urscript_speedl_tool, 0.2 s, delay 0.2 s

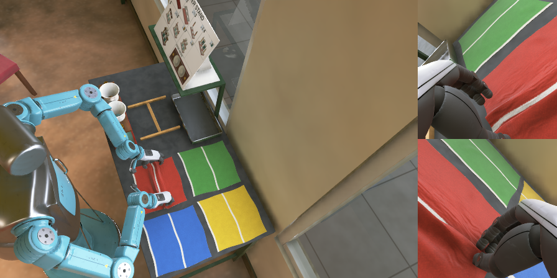R -59 1485 499, 1 100 0, 92 -1 39, 6, tips 15 38 124, 21 59 125, 4 60 125. L -121 1465 687, 1 100 0, -92 1 -39, 57, tips 15 -10 124, 21 -83 125, 4 -83 125. Base. Camera 1500, 9 86 50, 99 -10 0

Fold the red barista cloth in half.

speedl(in_tool([0.000, 0.000, 0.000, 0.00, 0.00, 0.00]), a=5) # right
rq_move(232) # right
set_thumb([0.000, 0.000, 0.000]) # right
set_index([0.000, 0.000, 0.000]) # right
set_middle([0.000, 0.000, 0.000]) # right
speedl(in_tool([0.004, 0.008, 0.020, 0.00, 0.00, 0.00]), a=5) # left
rq_move(154) # left
set_thumb([-0.002, -0.027, 0.000]) # left
set_index([0.000, 0.037, 0.000]) # left
set_middle([0.000, 0.043, 0.000]) # left
set_base([0.000, 0.000, 0.00])
